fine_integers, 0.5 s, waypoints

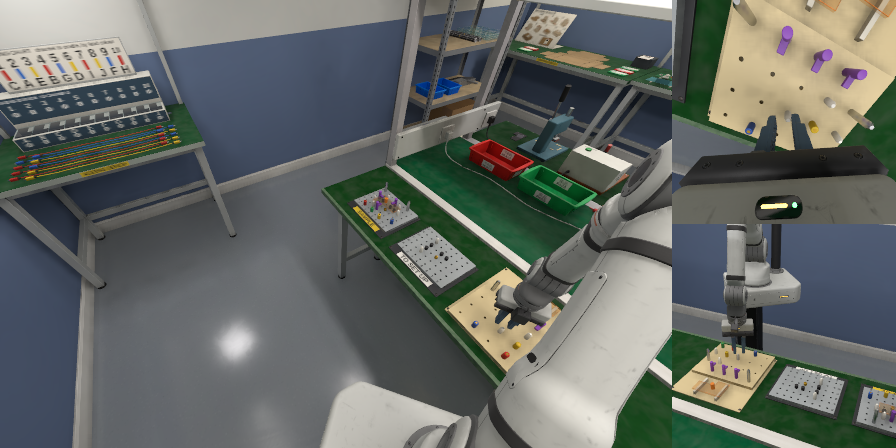R 464 -168 815, 0 0 -100, -19 -98 0, 21. Base. Camera 0 175 1551, 66 22 -72, 31 -95 0
46438,-16776,81517,-31252,2940,64,2100,0,0,0

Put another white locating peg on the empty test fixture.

45729,-17302,80798,-31280,2970,153,2100,-54,-1,0
